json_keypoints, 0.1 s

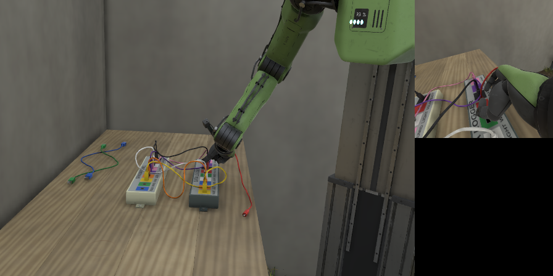R 22 -531 82, 7 -66 -74, -99 -11 0, 11, tips 18 29 106, 17 65 108, 7 43 73, -10 40 65. Base. Camera 1028 378 543, -71 -65 -27, -68 73 4
{"arm": {"points": [13.1, -451.0, 171.2, 37.2, -529.0, 81.9, 6.5, -532.5, 82.0], "thumb": [17.8, 28.5, 106.5], "index": [17.4, 65.4, 107.9], "middle": [6.6, 43.3, 73.3], "ring": [-10.3, 40.1, 65.0]}, "base": [0.0, 0.0, 0.000]}

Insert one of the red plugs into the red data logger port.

{"arm": {"points": [13.0, -449.9, 174.6, 37.9, -527.9, 85.5, 7.0, -531.6, 85.5], "middle": [6.5, 43.5, 73.7], "ring": [-9.9, 39.8, 66.1]}}
